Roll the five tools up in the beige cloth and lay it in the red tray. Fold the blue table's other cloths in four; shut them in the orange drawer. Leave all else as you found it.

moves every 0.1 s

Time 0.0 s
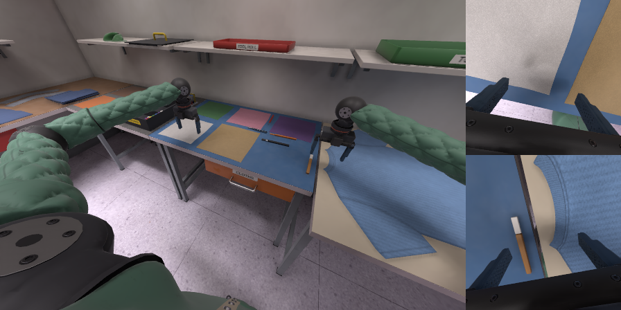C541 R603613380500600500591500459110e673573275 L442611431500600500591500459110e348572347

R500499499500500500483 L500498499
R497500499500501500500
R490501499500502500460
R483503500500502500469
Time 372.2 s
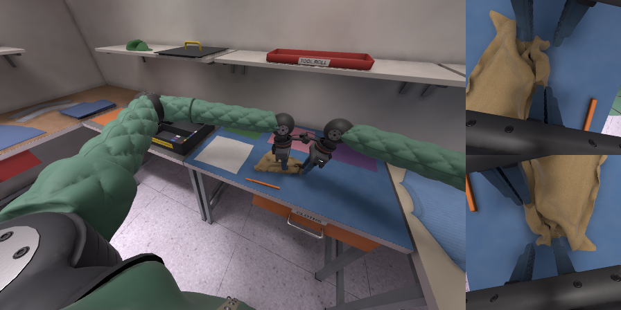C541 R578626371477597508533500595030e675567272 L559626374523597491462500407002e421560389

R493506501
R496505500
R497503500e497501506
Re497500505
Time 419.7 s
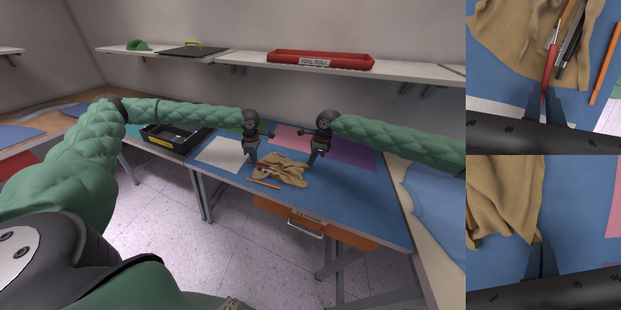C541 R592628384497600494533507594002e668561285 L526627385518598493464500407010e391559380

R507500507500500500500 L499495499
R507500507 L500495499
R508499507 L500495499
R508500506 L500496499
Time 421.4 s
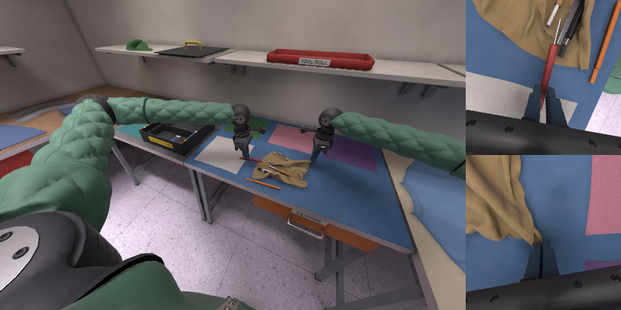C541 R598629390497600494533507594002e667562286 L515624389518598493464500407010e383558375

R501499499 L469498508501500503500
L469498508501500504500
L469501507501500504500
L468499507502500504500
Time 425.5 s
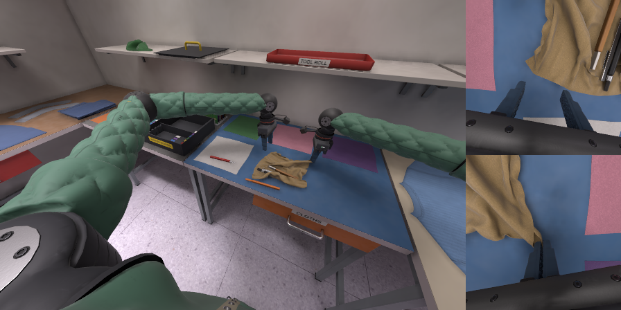C541 R598630390497600494533507594002e666562286 L546621408514599491444500417059e413559387

L508498500
hold
L500499499
hold
L501499500500501500496
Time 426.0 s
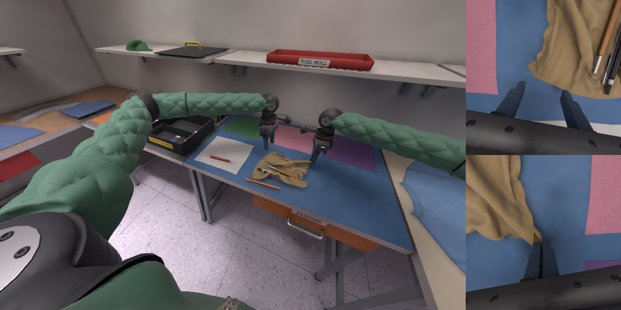C541 R598630390497600494533507594002e666562286 L547621408514598490444500417059e415560387

L503501500500502502500e512492503
L506503500501503503485
L510505501502504505500
L512508501502506507490
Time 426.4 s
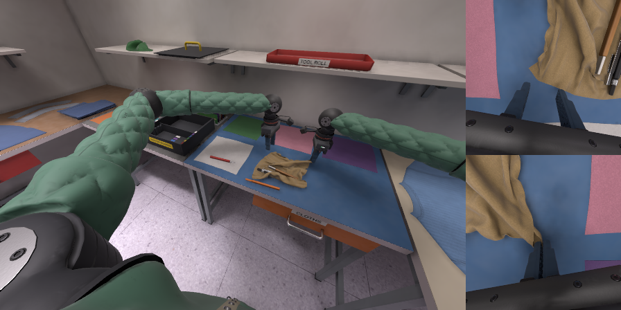C541 R598630390497600494533507594002e666562286 L549623409510599491441499420044e420557389

L513509501502507507500
L512509501502506507494
L510510501502505506500
L508510500502504504500
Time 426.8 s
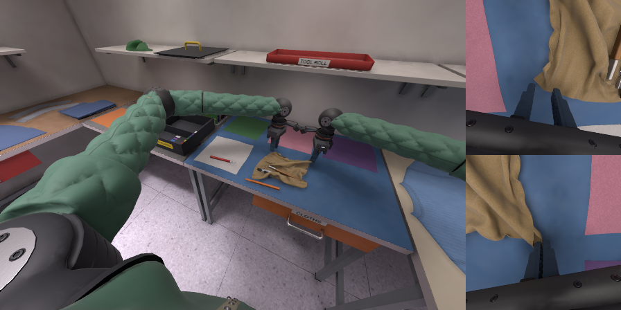C541 R598630390497600494533507594002e666562286 L554628410499600493434494425028e431557390

L505512499501502502500
L503512499
L501509499
L500505499
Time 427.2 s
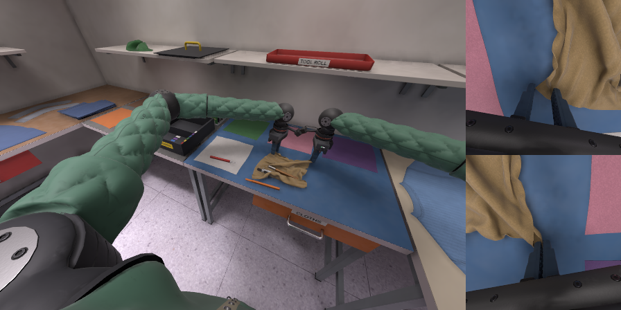C541 R598630390497600494533507594002e666562286 L556633410497600494433493426028e434559390

L500502499500500500497
hold
hold
L500502498500500500490
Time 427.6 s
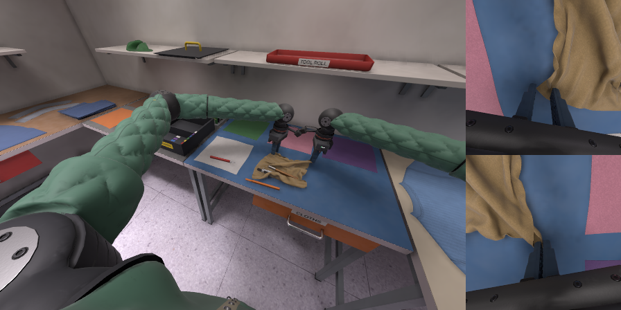C541 R598630390497600494533507594002e666563286 L556633410497600494433494426024e434559391

hold
L499502498499500500510
hold
hold
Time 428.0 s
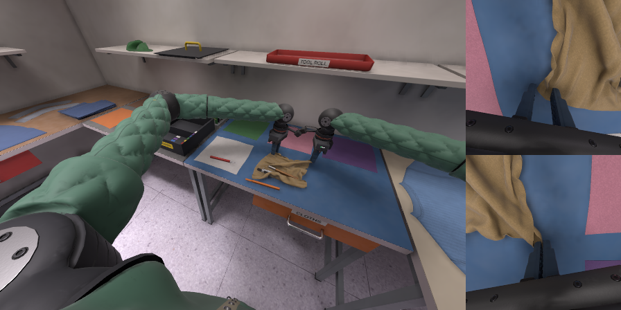C541 R598630390497600494533507594002e666563286 L556633410497600494433494426026e434559391

L501502500
L500502499500500500493
hold
L499502498500500500490
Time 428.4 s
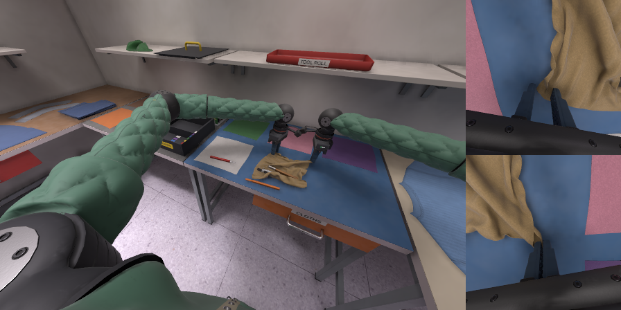C541 R598630390497600494533507594002e666563286 L556633410497600494433494426021e434559391

hold
L498501496499500500493
L497501496
L497501496499500500497e505502500
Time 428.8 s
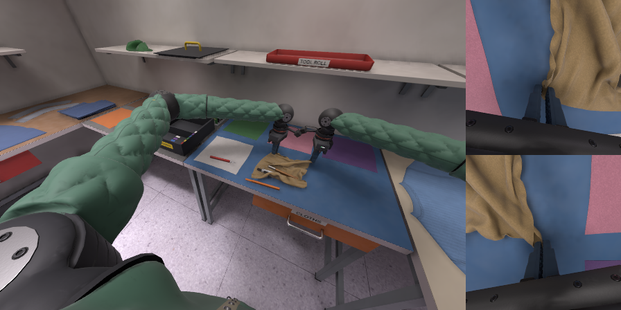C541 R598630390497600494533507594002e666562286 L556633409497600494433494426009e434559391

hold
L498502497
hold
L498501497
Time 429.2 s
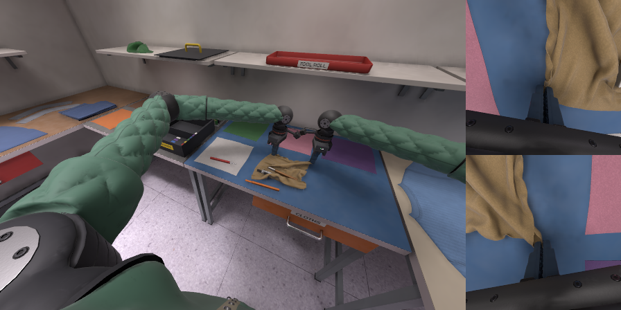C541 R598632390497600494533507594002e666563286 L555635409497600494433494426004e433560391

hold
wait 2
R500497500500501500500 L497500499500498500500
R500497501501502500500 L495498501501496500500
R500496502502503499500 L493495503501494500500
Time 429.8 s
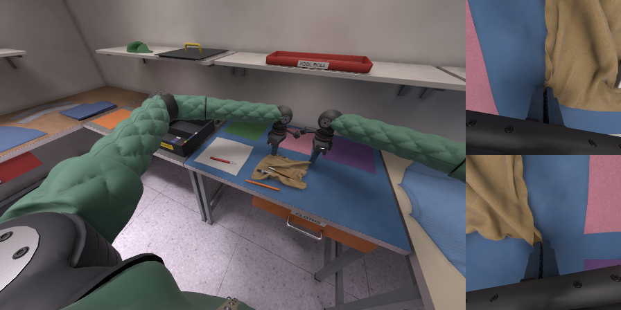C541 R598631390497600494534507594002e666563286 L554635409497600495435494425004e432560390

R500495503502503499500 L492492504501492499500
R500494503502503499500 L493490505502492499500
R500495503502503499500 L493490505502492500500
R501495504502504499500 L494490504502492500500
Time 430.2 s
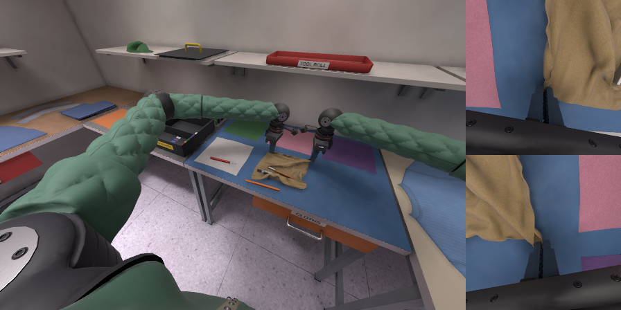C541 R598630392498600497538503592002e666562286 L552632411499600497444496417004e429559390

R502496505502504499500 L493490505502491499500
R502496505502503498500 L493491506502491499500
R502497505502503499500 L494493508502492500500
R502498506501502499500 L495495512501495500500
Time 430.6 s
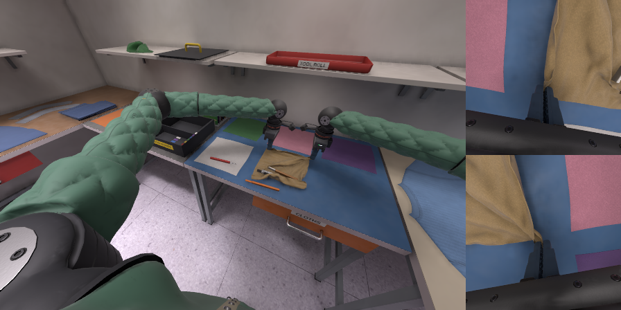C541 R599629394500600500543500590002e666562287 L549629414500600499455499411004e426557390

R503500507 L496498515501498500500
R502500508 L496500517e507502501
R503500507 L497500517e508502501
R502499505 L498499514e508503501
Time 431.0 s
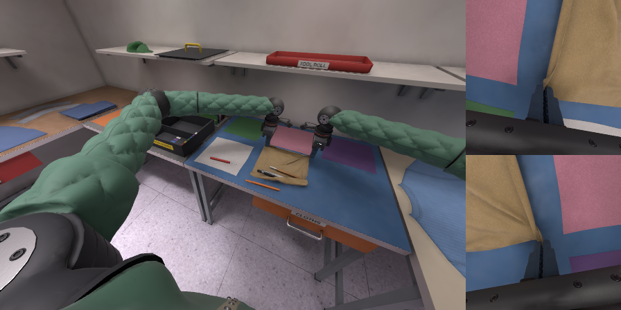C541 R600630398500600500543500590002e664562289 L547629421500600500456500410004e426557389

R501499503 L499500509
hold
L499498501
hold
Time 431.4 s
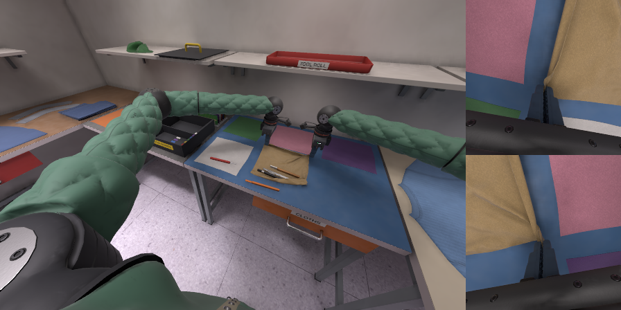C541 R600630399500600500543500590002e664562289 L547629424500600500456500410004e426557389

hold
hold
R502500499497500501500 L499500500497499502500
R502501499493500503500 L500501500493499504500
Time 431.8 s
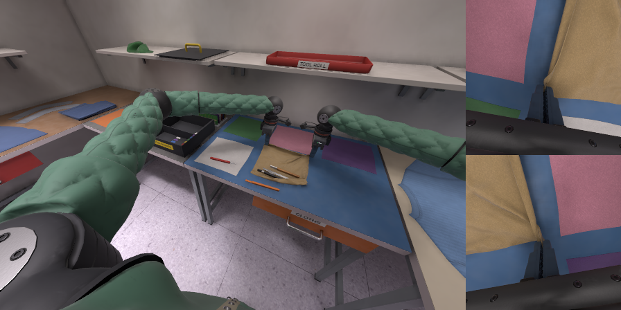C541 R600630399498600497543503590002e664563290 L547630424499600497457497410004e427557390

R501502500489500505500 L500503501489500505500
R501503500487500506500 L501503501487501506500
R500503500485500507500 L500503501486500507500
R500503500485500507500e479510522 L501502500486500508500
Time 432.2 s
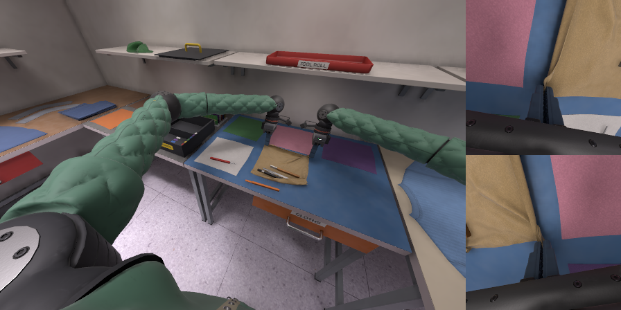C541 R600632399489597478542525587002e659566295 L548632424490597478458476413004e434560390

R500503500485500507500 L500502501486500508500
R501502500486500507500 L500502500486500508500
R500502500487500506500 L500502501487500507500
R501501500488500505500 L500501501488500506500
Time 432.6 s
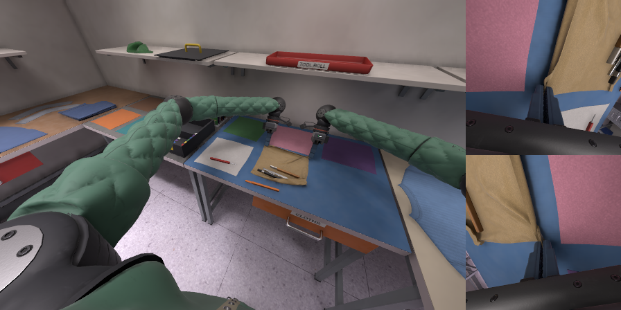C541 R600634400480589460539545580002e652569301 L548633425481589459461455420004e445564390

R500500500491499504500 L500500500491501504500e529508499
R500500500493499503500 L500500500494500503500
L500498500497500502500
R500499499499500500500 L499499499
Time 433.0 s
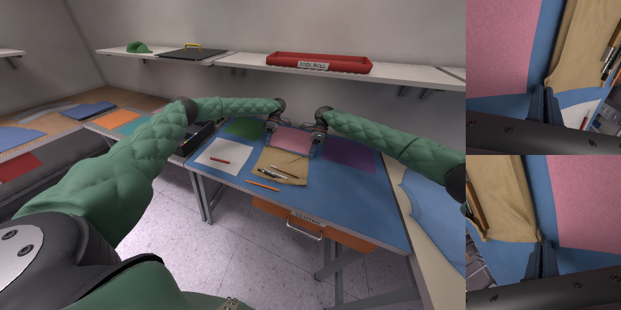C541 R600634400477585452536553577002e648571305 L548634425477585452463447424004e450565390

hold
hold
hold
R500498498500500500510 L499498498501500500506
R499497497500500500512 L498497497500500500510
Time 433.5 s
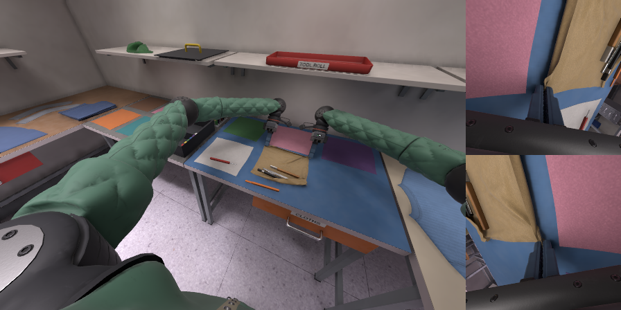C541 R600634400477585452537553577002e648571304 L548634425477585452463447424004e450565390

R499496496 L498496497
R499495496500500500503 L499496497500500500504
R500492499 L500491500
R500487502500500500505e491496509 L501486502501500500505
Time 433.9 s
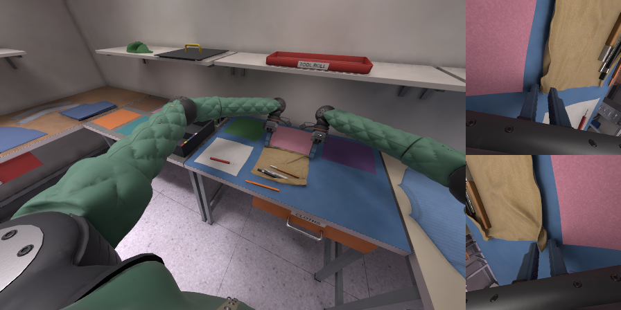C541 R600633399477585452537553576017e649571304 L547632425477585452463447424017e449564390

R498483501501500499500e493493508 L500482499502501499500
R495483498503501499503 L496483493503501498505
R489488490505502498500 L491486485504500496500e483496500
R484493485507503497504 L487491479506500494504e474498500
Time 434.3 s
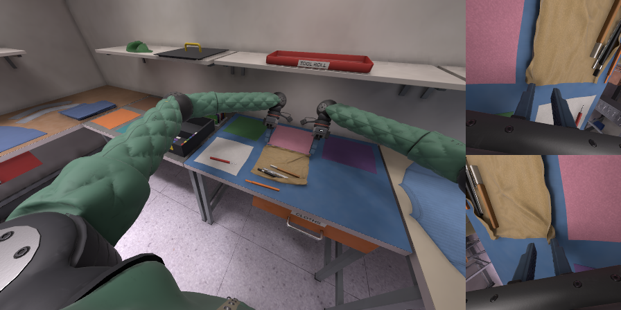C541 R598626398478587456539549578025e651566302 L546626422480587456461451422027e444560390

R481496482509503497500 L485494476506500493500
R481497482509503497503 L486494475506500493505
R482497482508504497500 L486495475506500494500
R481497481508504497504e508500491 L485495475506500494505e471499496
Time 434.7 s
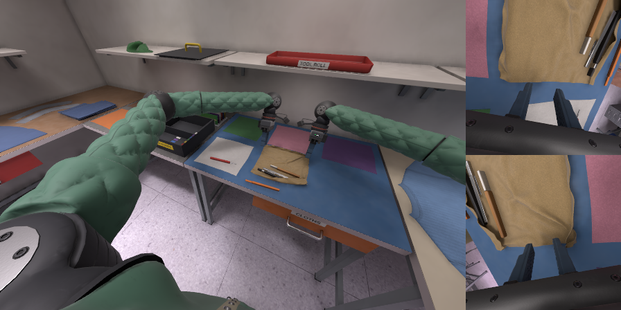C541 R590625391481593468545537581032e658566296 L540624413488593465457463418036e427559390

R481497481508503497500e508498491 L485495475506500493500
R481496481508503497503 L486493475506500493504
R481497481508503497500 L486494475506500494500
R481497482508503497504 L486493476506500494505
